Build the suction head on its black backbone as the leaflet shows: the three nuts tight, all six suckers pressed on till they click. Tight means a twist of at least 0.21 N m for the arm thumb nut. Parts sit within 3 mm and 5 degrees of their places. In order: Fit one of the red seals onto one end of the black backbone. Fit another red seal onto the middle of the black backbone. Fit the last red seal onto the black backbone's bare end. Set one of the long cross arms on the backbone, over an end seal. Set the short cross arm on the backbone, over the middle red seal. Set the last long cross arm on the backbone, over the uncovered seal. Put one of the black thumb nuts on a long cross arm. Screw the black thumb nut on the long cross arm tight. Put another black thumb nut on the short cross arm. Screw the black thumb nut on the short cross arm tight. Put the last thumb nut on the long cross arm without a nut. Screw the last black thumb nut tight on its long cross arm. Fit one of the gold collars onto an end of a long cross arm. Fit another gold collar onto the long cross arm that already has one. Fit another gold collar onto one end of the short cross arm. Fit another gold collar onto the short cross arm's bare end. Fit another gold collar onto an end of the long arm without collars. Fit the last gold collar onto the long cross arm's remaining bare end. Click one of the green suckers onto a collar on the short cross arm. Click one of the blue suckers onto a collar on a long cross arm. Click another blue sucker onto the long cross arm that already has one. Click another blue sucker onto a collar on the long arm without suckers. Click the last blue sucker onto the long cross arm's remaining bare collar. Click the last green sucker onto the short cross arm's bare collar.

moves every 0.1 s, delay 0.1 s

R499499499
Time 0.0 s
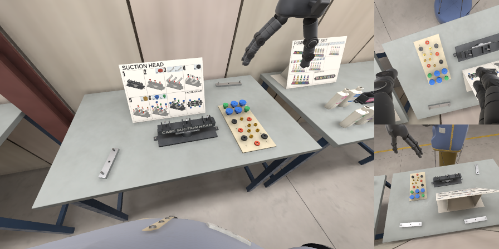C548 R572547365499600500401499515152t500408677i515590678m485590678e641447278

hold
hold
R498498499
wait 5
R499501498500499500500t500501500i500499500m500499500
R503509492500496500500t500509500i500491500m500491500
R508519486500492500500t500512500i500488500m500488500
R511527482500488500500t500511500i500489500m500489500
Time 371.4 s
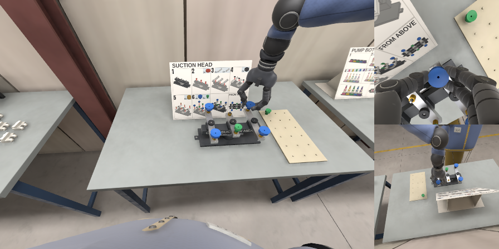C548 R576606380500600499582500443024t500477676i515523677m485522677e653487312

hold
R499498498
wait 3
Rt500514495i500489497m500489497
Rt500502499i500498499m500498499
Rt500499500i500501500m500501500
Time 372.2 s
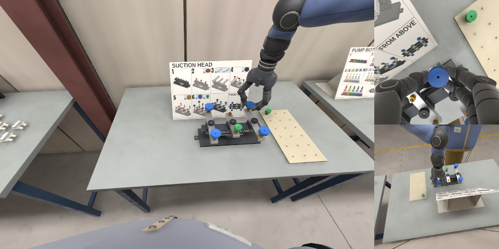C548 R576606380500600500582500443025t500475676i515524678m485522678e654487311

Rt500498500i500503500m500503500
R498498499t500498500i500504500m500504500
Rt500495499i500506500m500507500
Rt500494499i500507500m500507500
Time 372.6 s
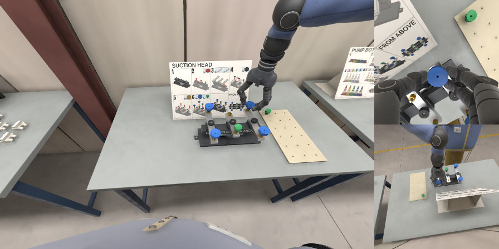C548 R576606380500600500582500443034t500471677i515528678m485527678e654487312

Rt500495500i500505500
Ri500502500
hold
R499496499
R499489499
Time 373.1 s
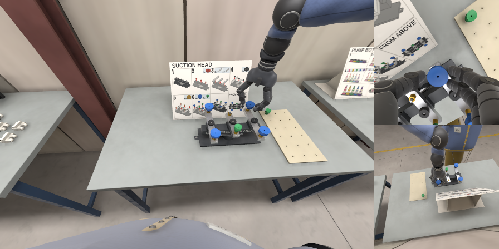C548 R576606380500600500582500443043t500466676i515532678m485532678e654487312

R502482500t500505500i500496500m500496500
R508477503
R518480508t500505500i500496500
R533491515t500500501i500500501m500501500e510502489
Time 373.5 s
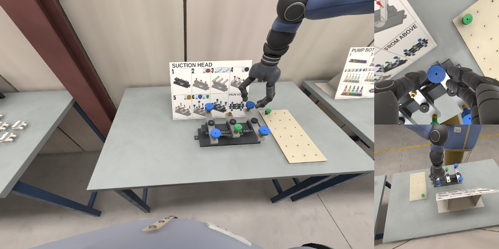C548 R579598381500600500582500443036t500470676i515529678m485529678e655484308

R544506519t500505499i500497500m500497500e513509491
R548514522t500501500i500499500m500499500e513514495
R547519522t500505499i500496499m500497500e512517498
R544525520t500499500i500499500m500499500e511519500
